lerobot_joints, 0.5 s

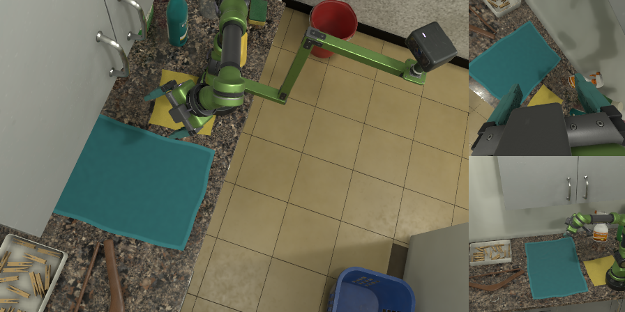R joints -5 -2 9 76 -88 131 -18, 325 -58 470, 13 -61 -78, -48 -73 49, 94. Camera 668 130 1374, -32 0 -95, -31 95 10
{"j1.pos": -5.3, "j2.pos": -2.1, "j3.pos": 8.6, "j4.pos": 75.8, "j5.pos": -87.5, "j6.pos": 130.9, "j7.pos": -18.1, "grip.pos": 100}

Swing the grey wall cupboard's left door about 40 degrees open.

{"j1.pos": -9.1, "j2.pos": -6.7, "j3.pos": 18.1, "j4.pos": 78.3, "j5.pos": -120.6, "j6.pos": 132.3, "j7.pos": 6.4, "grip.pos": 100}
